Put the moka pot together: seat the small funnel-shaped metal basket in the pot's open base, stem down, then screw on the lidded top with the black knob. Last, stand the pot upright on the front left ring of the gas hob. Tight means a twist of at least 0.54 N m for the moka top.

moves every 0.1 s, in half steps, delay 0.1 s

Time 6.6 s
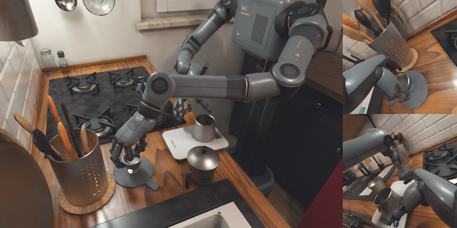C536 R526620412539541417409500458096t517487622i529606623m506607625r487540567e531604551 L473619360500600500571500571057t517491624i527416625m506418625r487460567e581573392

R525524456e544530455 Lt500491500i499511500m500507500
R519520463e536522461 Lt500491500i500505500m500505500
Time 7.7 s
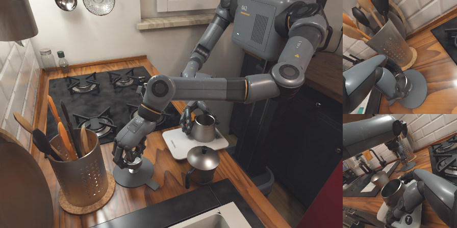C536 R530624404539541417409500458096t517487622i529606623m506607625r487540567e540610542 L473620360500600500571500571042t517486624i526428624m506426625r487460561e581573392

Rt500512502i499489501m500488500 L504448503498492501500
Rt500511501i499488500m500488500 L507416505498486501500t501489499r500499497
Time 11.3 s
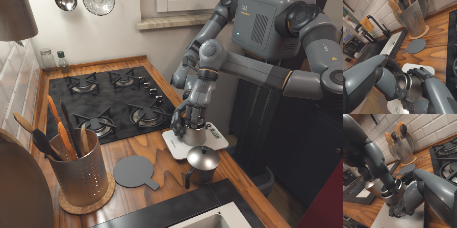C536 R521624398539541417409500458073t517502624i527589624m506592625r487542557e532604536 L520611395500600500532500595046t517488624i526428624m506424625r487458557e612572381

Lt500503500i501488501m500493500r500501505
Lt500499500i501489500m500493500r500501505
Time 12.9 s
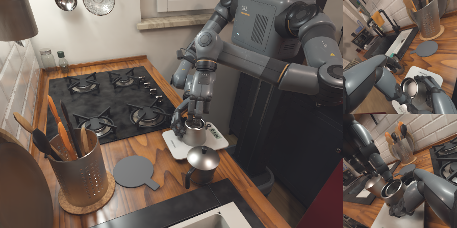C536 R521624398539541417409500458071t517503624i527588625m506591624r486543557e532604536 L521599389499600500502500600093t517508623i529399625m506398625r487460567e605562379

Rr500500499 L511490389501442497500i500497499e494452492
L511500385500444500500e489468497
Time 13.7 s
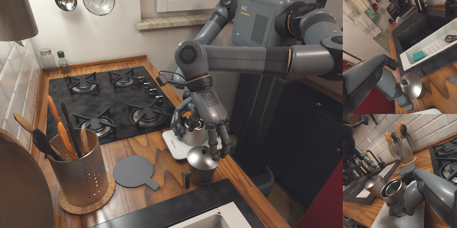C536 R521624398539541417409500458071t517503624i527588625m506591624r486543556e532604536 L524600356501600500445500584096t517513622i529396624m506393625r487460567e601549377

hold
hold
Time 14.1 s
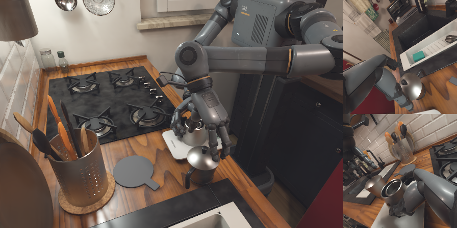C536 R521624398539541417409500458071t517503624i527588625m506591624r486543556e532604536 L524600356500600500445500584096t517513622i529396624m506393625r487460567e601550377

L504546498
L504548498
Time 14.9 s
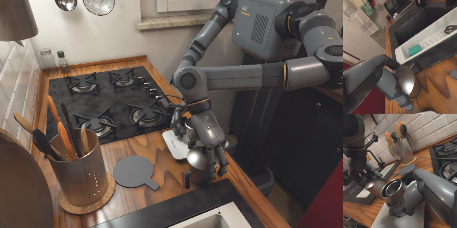C536 R521624398539541417409500458071t517503624i527588625m506591624r486543556e532604536 L525617355500600500446500584096t517513622i529396624m506393625r487460567e601556378

Li500497499
hold
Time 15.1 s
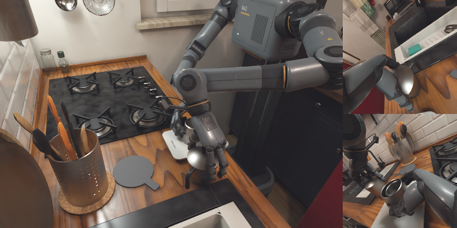C536 R521624398539541417409500458071t517503624i527588625m506591624r486543556e532604536 L525617355500600500446500584096t517513622i529396624m506393625r487460567e601556378

Lt500497501i500499500m500502500
Lt500492502m500508500
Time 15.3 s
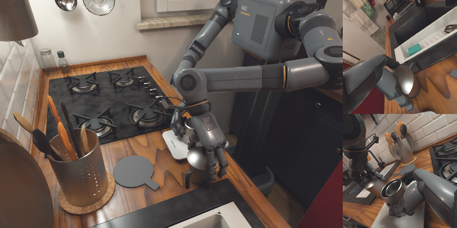C536 R521624398539541417409500458071t517503624i527588625m506591624r486543556e532604536 L525617355500600500446500584096t517513622i529394623m506393625r487460567e601556378

Lt500488502i500501500m500511500
Lt500501500i500499500m500511500
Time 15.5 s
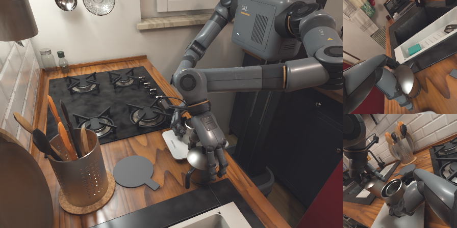C536 R521624398539541417409500458071t517503624i527588625m506591624r486543556e532604536 L525617355500600500446500584096t517509623i529395624m506398625r487460567e601556378

Lm500511500
Lt500492501i499507502m500501500r500500499
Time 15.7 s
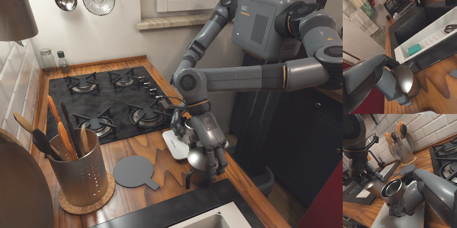C536 R521624398539541417409500458071t517503624i527588625m506591624r486543556e532604536 L525617355500600500446500584092t517508623i529394623m506405625r487460567e601556378

Lr500500498
Lt500486502i499509502m500499500r500500497
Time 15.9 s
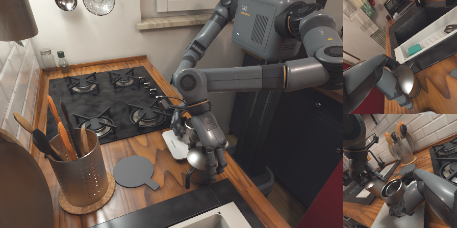C536 R521624398539541417409500458071t517503624i527588625m506591624r486543556e532604536 L525617355500600500446500584088t517506624i529398625m506406625r487460566e601556378

Li500507501m500505500
Lt500490501i500507501m500507500r500499498
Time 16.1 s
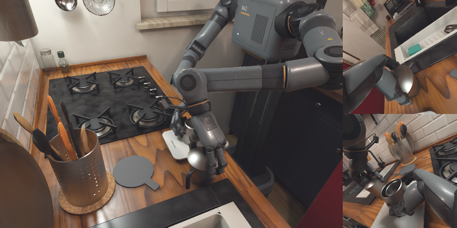C536 R521624398539541417409500458071t517503624i527588625m506591624r486543556e532604536 L525617355500600500446500584084t516503624i529399625m506405625r487460564e601556378

Lt501490501i500507501m500507500r500499498
L500496500t501488501
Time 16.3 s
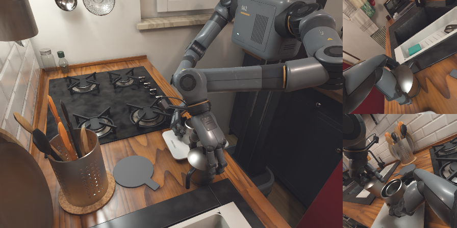C536 R521624398539541417409500458071t517503624i527588625m506591624r486543556e532604536 L525617355500600500446500584083t516502624i528401625m506406625r487460564e601556378

L499478503t501487501m500507499r500500498
L500454504500498500500
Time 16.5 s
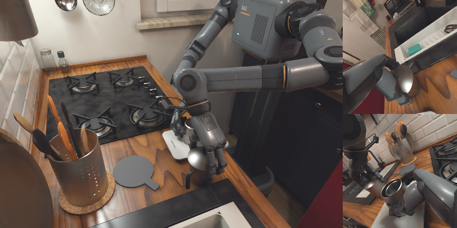C536 R521624398539541417409500458071t517503624i527588625m506591624r486543556e532604536 L525616355500600500446500584081t517501624i528402625m506406625r487459562e602555378

L499426512500492500500t500486502i500507502m500509500e498464496
L498408521499488498500e490446498
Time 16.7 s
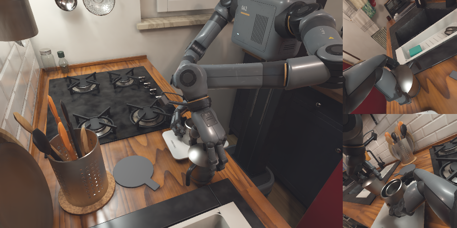C536 R521624398539541417409500458071t517503624i527588625m506591624r486543556e532604536 L525610356500600500444500583081t517501624i528402625m506406624r487459561e601552378

L495404539499484498500t500484502i500509502m500510500r500499499e482434500
Re502500499 L493412557500482500500t500482501e476420506
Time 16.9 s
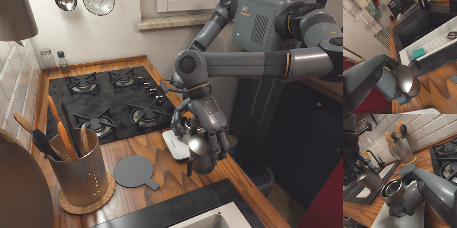C536 R521624398539541417409500458071t517503624i527588625m506591624r486543556e532604536 L524600359500600500440500580082t516502624i528401625m506406625r487459561e600545378

L494446581502482499500e471420513
L493476600501482497500t501480501i500510502m500511499r500500499e460436518
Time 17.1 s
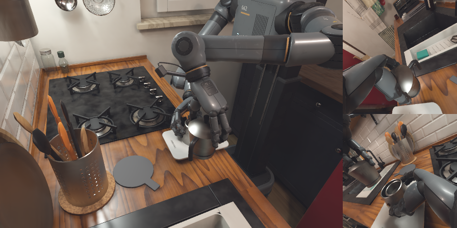C536 R521624398539541417409500458071t517503624i527588625m506591624r486543556e532604536 L523591366499600500435500576081t516501624i528401625m506406625r487458560e597536379

L493494609501484497500t501480501i500511502m500512499e453454522
L493500605501486497500t502479501i500512502m500513499e455462523
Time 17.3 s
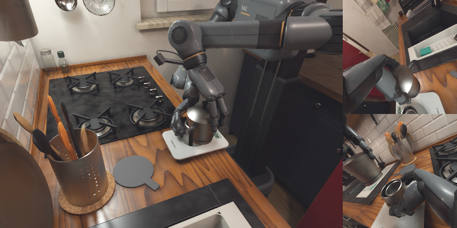C536 R521624398539541417409500458071t517503624i527588625m506591624r486543556e532604536 L523590378500600500430500572081t516501624i528401625m506406625r487458560e592531381

L497504573502490499500t502478501r500500499e469472518
L499506541500494500500t502476501i499513502m500514499e480476514
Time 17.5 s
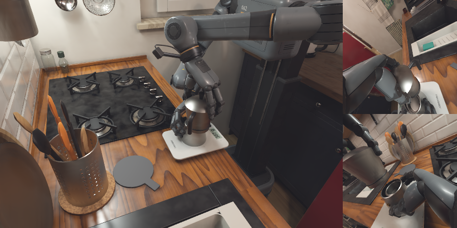C536 R521624398539541417409500458071t517503624i527588625m506591624r486543556e533604536 L522590388500600500427500568080t516501624i528402625m506406625r487458559e588528383

L499508525502496499500e483470515
L496510527t502474501i499513502m500515499r500499499e473438532
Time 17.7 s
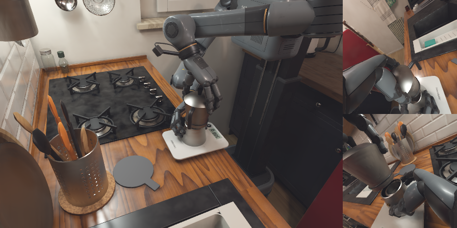C536 R521624398539541417409500458071t517503624i527588625m506591624r486543556e532604536 L522591392500600499426500567080t516501624i528402625m506406625r487458559e586525385

L498508521502498499500t502473500i499514502e472404550
L502502508500496500500t502472500i499514502m500516499e482428540
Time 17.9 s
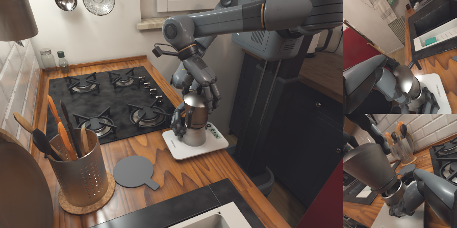C536 R521624398539541417409500458071t517503624i527588625m506591624r486543556e532604536 L521593394500600500425500567080t516501624i528402625m506406625r487458558e583515390

L503500501t502470500i499515502r500500499
L502504499
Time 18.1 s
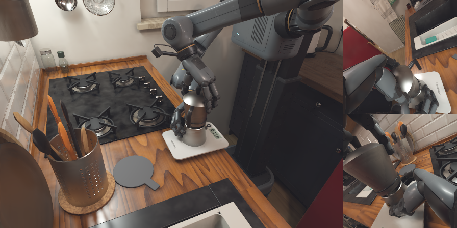C536 R521624399539541417409500458071t517503624i527588625m506591624r486543556e532604536 L521592395500600500424500565080t516500624i528402625m506406625r486457558e582511392

Lt502469499i499516502m500517498
R500500500
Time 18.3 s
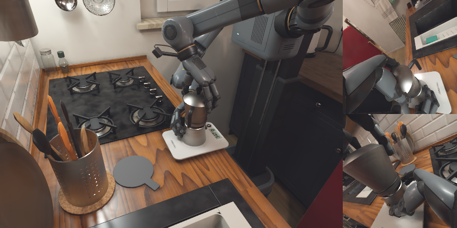C536 R521624398539541417409500458071t517503624i527588625m506591624r486543556e532604536 L521593395500600500424500565079t516500624i528403625m506406625r486458557e582512392

hold
hold
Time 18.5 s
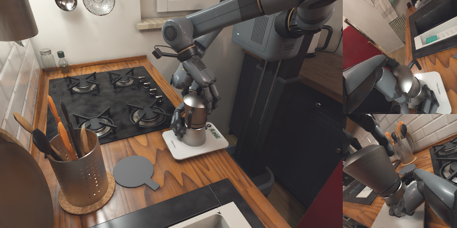C536 R521624398539541417409500458071t517503624i527588625m506591624r486543556e532604536 L521593395500600500424500565079t516500624i528403625m506406625r486458557e582512392

hold
L499500498
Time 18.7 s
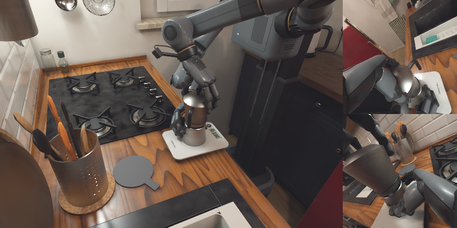C536 R521624398539541417409500458071t517503624i527588625m506591624r486543556e532604536 L521593395500600500424500565079t516500624i528403625m506406625r486458557e582512392

L499504498497500499500
L498506501
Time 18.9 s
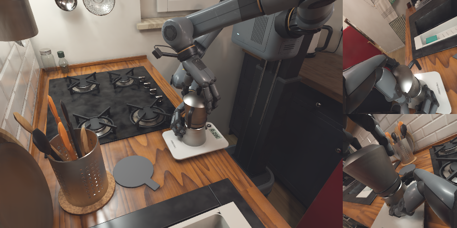C536 R521624398539541417409500458071t517503624i527588625m506591624r486543556e532604536 L521593395500600500424500565079t516500624i528403625m506406625r486458557e582512392

L498506501
L500506500
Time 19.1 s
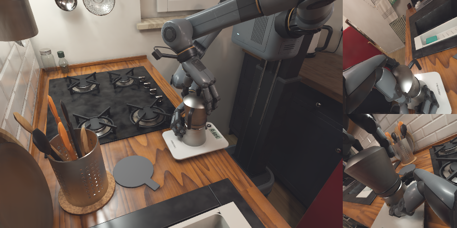C536 R521624398539541417409500458071t517503624i527588625m506591624r486543556e532604536 L521594395501600499424501565079t516500624i528403625m506406625r486458557e581512392

L502508499
L500508500i500515501r500499499e496496505
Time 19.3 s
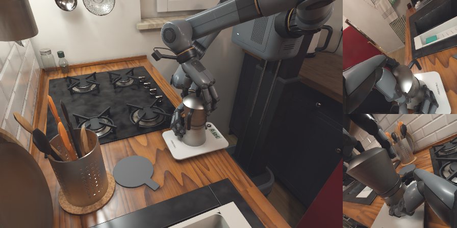C536 R521624398539541417409500458071t517503624i527588625m506591624r486543556e533604536 L521595395500600499424501565079t516500624i528403625m506407625r486458557e581513392

L500498500i500515502e500500500
hold
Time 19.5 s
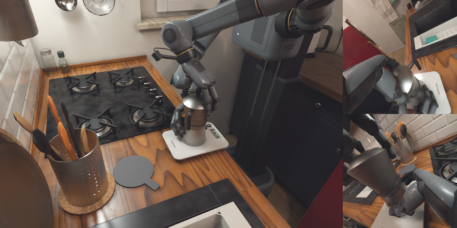C536 R521624398538541417409500458071t517503624i527588625m506592624r486543556e533604536 L521595395500600499424501565079t516500624i528404625m506407625r486457557e581512392

Li500513502
Li500514502
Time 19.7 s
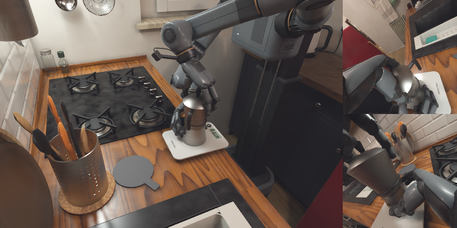C536 R521624398539541417409500458071t517503624i527588625m506591624r486543556e533604536 L521595395501600499424501565079t516500624i528403625m506407625r486457556e581513392

hold
hold
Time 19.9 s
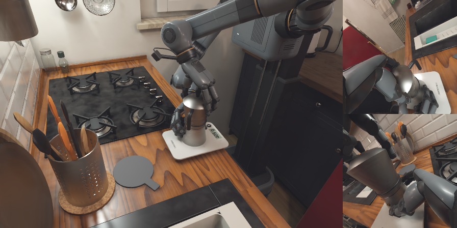C536 R521624398539541417409500458071t517503624i527588625m506592624r486543556e533604536 L521595395500600499424501565079t516500624i528403625m506407625r486457556e581513392

L500500500500520500500
L501500502500542500500
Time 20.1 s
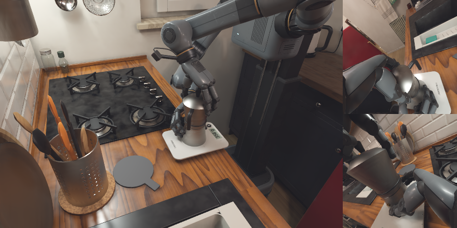C536 R521624398539541417409500458071t517503624i527588625m506592624r486543556e533604536 L521595395501600499425501567079t516500624i528403625m506407625r486457556e582512392

L503502501500566500500i500515502
L503502501501584502500i500515502
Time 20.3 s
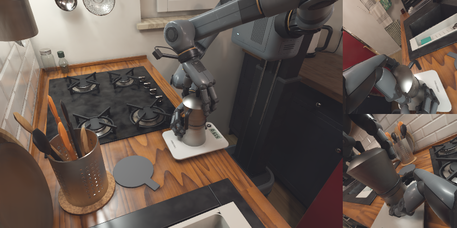C536 R520624398538541417409500458071t517503624i527588625m506592624r486543556e533604536 L521595395501600499440501580079t517500624i528403625m506407625r486457556e585512390

L503502501503598501500i500514502e570494473
L503502501502608499500i500514502
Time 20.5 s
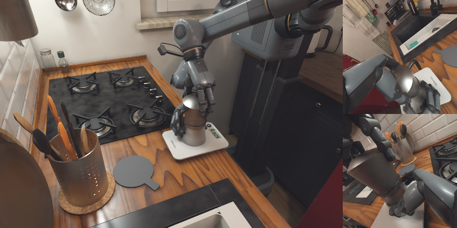C536 R521624398538541417409500458071t517503624i527588625m506591624r486543556e533604536 L521595395500600499470501595079t517500624i528403625m506407625r486457556e593511387

L504502503501612502500i500514502
L504502503503610501500i500515502e611520470
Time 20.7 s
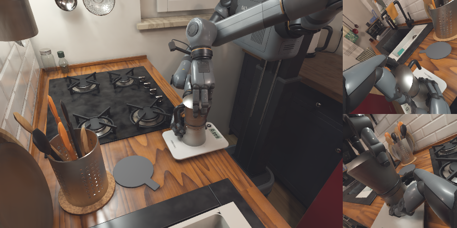C536 R521624398538541417409500458071t517503624i527588625m506591624r486543556e533604536 L521595395501600499511501599079t517500624i528403625m506407625r486457556e603513384

L504502503503610501500i500515502
L502502504504612503500t500469499i500515502
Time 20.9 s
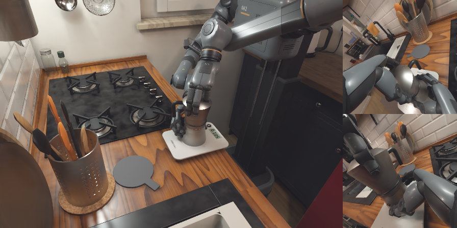C536 R521624398538541417409500458071t517503624i527588625m506591624r486543556e533604536 L521595395500600499550501587079t517500624i528403625m506407625r486457556e615515381

L503500501503608501500i500515502
L503500501503602501500i500515502
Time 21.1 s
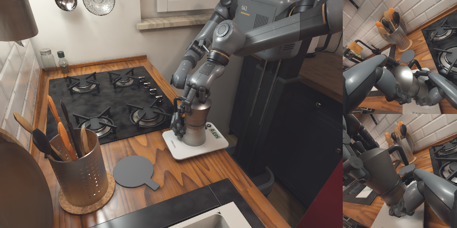C536 R521624398538541417409500458071t517503624i527588625m506591624r486543556e533604537 L521595395500600498581501559079t516500624i528403625m506406625r486457556e625518381

L502500499504590500500i500515502m499518499
L499500498504574500500i500515502
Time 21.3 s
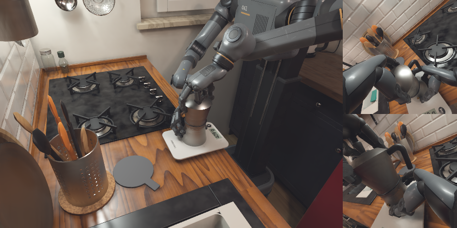C536 R521624398538541417409500458071t517503624i527588625m506591624r486543556e533604536 L522595395499600498597501525079t516500624i528403625m506406625r486457556e630520381

L499500498502566499500i500515502
L500502496502564499500i500515502m499518498
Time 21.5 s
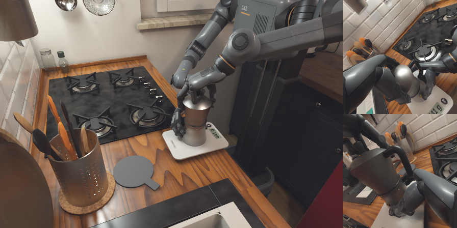C536 R521624398538541417409500458071t517503624i527588625m506591624r486543556e533604536 L522595395499600499600501499079t516500624i528403625m506406625r486457556e631519382

L500502496502564499500i500515502m499518498
L498502496501564497500i500515502m499518498e468500494
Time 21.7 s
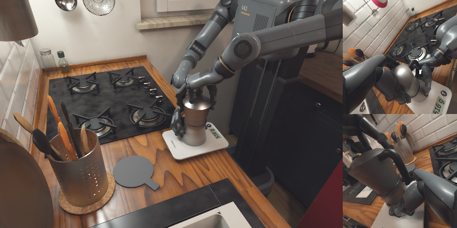C536 R521624398538541417409500458071t517503624i527588625m506591624r486543556e533604536 L522595394499600500597501475079t516500624i528403625m506406625r486457556e629518381

L499502498499568498500i500515502m499518498
L498502496501578497500i500515502m499518498e449520488
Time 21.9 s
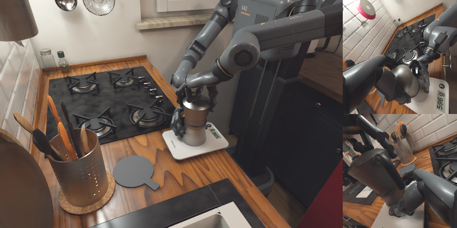C536 R521624398538541417409500458071t517503624i527588625m506591624r486543556e533604536 L522595394499600500588501452079t516500624i528403625m506406625r486457556e625519381

L498502496501590497500i500515502
L499502498501590497500i500515502m499518498
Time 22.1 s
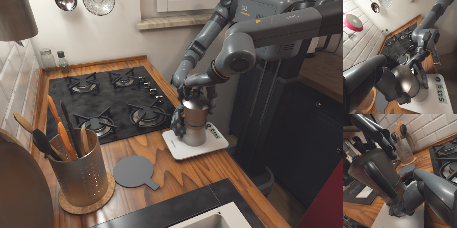C536 R521624398538541417409500458071t518503624i527589625m506591624r486543556e533604536 L522595394499600500569501428079t516500624i528403625m506406625r486457556e619522379

L497502499501586497500i500515502
L497502499501572497500i500514502
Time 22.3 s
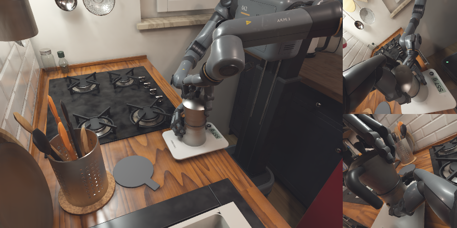C536 R521624398538541417409500458071t518503624i527588625m506591624r486543556e533604536 L522595394499600500541501409079t516500624i528403625m506406625r486457556e610524379

L499502498499556498500i500514502m499518499
L499502498499546498500i500514502m499518499
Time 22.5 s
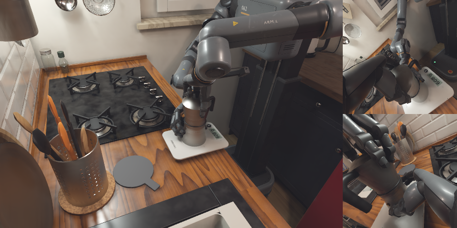C536 R520624398538541417409500458071t518503624i527589625m506591624r486543556e533604536 L521595394499600501517501401079t516500624i528403625m506406625r486457556e605525379

L499502498499542498500i500515502m499518498e456506507
L499502498499540498500i500515502m499518498
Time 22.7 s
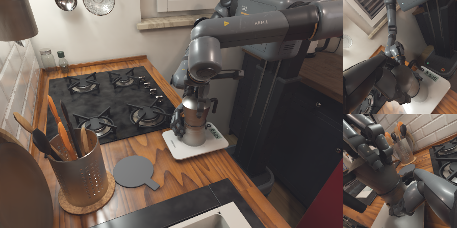C536 R520624398538541417409500458071t518503624i527589625m506591624r486543556e533604536 L521596394499600501501501400079t516500624i528403625m506406625r486457556e601526380

L499502498499538498500i500515502m499518498
L499502498499540498500i500515502m499518498
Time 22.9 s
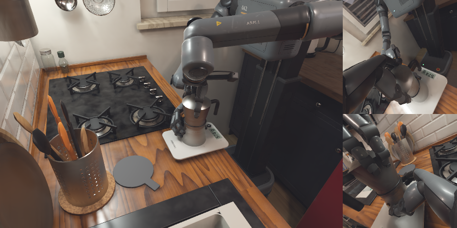C536 R520624398538541417409500458071t518503624i527589625m506591624r486543556e533604536 L521596394499600501486501401079t516500624i528403625m506406625r486457556e597527380

L499502498499540498500i500514502m499518498
L499502498499540498500i501515502m499518498e463500512
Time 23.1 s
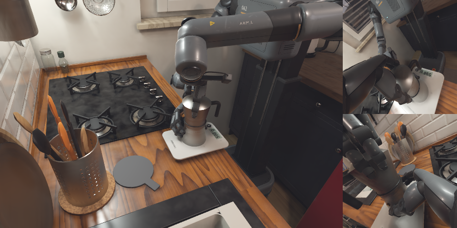C536 R520624398538541417409500458071t518503624i527589624m506591624r486543556e533604536 L521596394499600501471501404079t516500624i528403625m506406625r486457556e594528381

L499502498497540499500i501515502m499518498
L497502499497540499500i501515502m499518498
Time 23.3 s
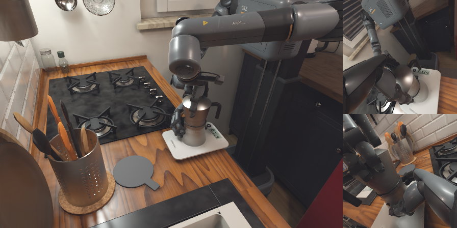C536 R521624398538541417409500458071t518503624i527589624m506591624r486543556e533604536 L521596394499600501458501409079t518500624i528403625m506407625r486457556e591528382

L499502498499540498500t498470499i501515502m499518498
L499502498499534498500i501515502m499517498
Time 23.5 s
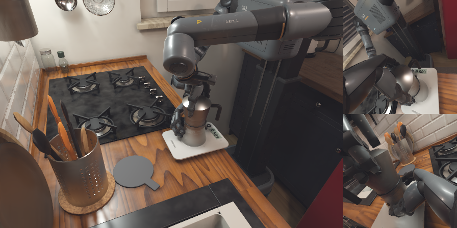C536 R520624398537541417409500459071t518503624i527589624m506591624r486543556e534605536 L521596394500600501446501416079t519500624i528403625m506407625r486457556e588528383

L500502500497524499500t496470499i501515502m499517498e482494509
R500500500500500500500 L500498500500492500500t495470499i501515502m499517498
